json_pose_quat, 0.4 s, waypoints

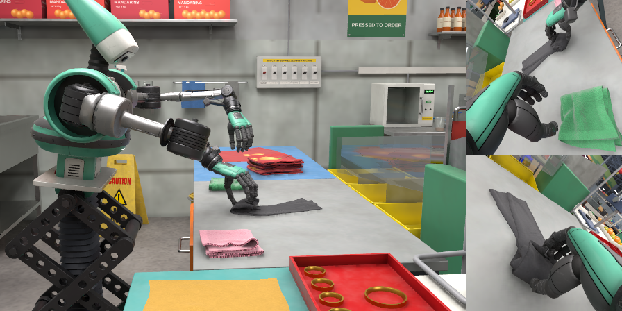R 489 -7 838, 24 -12 -96, 88 -39 27, 50, tips 15 14 124, 21 79 125, 4 79 125, -13 79 122, -28 82 109. L 492 314 955, -1 0 -100, -34 94 0, 47, tips 15 -16 124, 21 -78 125, 4 -78 126, -13 -78 122, -28 -80 109. Base. Camera 349 -1511 1240, 7 98 -17, 100 -7 0
{"right": {"position": [0.489, -0.007, 0.838], "rotation": [0.118, 0.832, 0.539, 0.067], "gripper": 0.050, "thumb": [0.015, 0.014, 0.124], "index": [0.021, 0.079, 0.125], "middle": [0.004, 0.079, 0.125], "ring": [-0.013, 0.079, 0.122], "little": [-0.028, 0.082, 0.109]}, "left": {"position": [0.492, 0.314, 0.955], "rotation": [0.004, 0.174, -0.985, 0.002], "gripper": 0.047, "thumb": [0.015, -0.016, 0.124], "index": [0.021, -0.078, 0.125], "middle": [0.004, -0.078, 0.126], "ring": [-0.013, -0.078, 0.122], "little": [-0.028, -0.080, 0.109]}, "base": [0.000, 0.000, 0.000]}

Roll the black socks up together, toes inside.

{"right": {"position": [0.490, -0.010, 0.823], "rotation": [0.119, 0.833, 0.536, 0.066], "index": [0.021, 0.080, 0.125], "middle": [0.004, 0.080, 0.125]}, "left": {"position": [0.492, 0.315, 0.955], "gripper": 0.048, "ring": [-0.012, -0.079, 0.122]}}
